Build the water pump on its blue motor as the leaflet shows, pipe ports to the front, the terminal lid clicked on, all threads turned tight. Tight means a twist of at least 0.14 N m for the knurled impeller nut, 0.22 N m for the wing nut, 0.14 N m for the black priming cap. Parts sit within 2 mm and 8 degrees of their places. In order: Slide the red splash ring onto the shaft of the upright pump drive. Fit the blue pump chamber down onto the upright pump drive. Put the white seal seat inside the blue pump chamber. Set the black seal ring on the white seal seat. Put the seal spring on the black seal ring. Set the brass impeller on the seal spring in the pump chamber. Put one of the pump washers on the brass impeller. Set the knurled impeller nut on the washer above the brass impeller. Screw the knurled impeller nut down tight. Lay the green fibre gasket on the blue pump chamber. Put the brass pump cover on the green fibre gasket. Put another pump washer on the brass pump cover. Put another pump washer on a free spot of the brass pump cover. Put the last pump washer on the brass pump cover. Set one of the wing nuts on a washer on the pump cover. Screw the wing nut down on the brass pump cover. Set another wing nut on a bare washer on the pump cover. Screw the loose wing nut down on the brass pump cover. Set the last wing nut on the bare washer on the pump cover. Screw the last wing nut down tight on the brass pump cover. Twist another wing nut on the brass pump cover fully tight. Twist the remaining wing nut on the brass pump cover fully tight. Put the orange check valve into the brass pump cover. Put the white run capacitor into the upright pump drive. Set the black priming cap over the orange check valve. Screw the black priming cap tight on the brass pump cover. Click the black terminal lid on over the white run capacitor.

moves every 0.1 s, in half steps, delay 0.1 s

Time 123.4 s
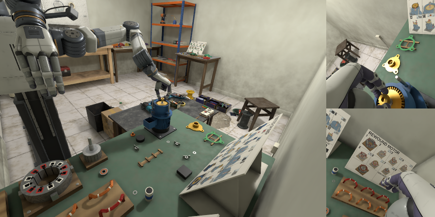C528 R429535351501600500559500419096t515488623i521606624m504606625r487607622l472604602e345455336 L504580436500600499403500475014t515468625i524441625m506439625r490457557l478458552e453506505

hold
hold
L498500502
hold
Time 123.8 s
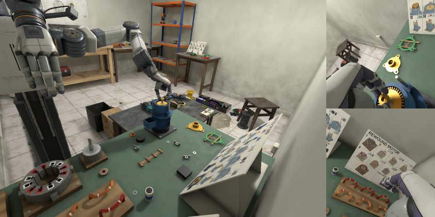C528 R429535351501600500559500419096t515488623i521606624m504606625r487607622l472604602e345455336 L504580436500600499403500475014t515468624i524441625m506439626r490458558l479459552e453506505

L498504502
L500506500
L500510500
L500512500
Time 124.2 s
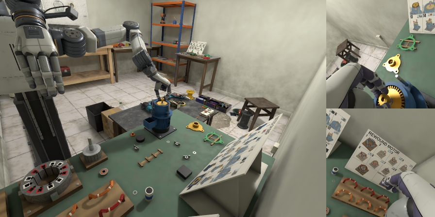C528 R429535351501600500559500419096t515488623i521606624m504606625r487607622l472604602e345455336 L504580436500600499403500475014t515468624i524441625m506439625r490458558l479459552e453506505

L500512500
L500510500
hold
hold
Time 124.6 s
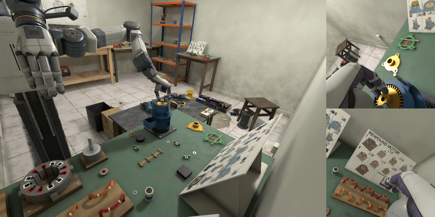C528 R429535351501600500559500419096t515488623i521606624m504606625r487607622l472604602e345455336 L504582436500600499403500475014t515468624i524440625m506439626r490458558l479459552e453506504

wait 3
L500500500t500497499i500502499m500502499
Lt500499500i500501500m500501500
Lt500502500i500498500m500498500
Lt500504500i500496500m500496500
Lt500509500i500489500m500490500r500501502l500501501
Lm500491500r500500502l500500503
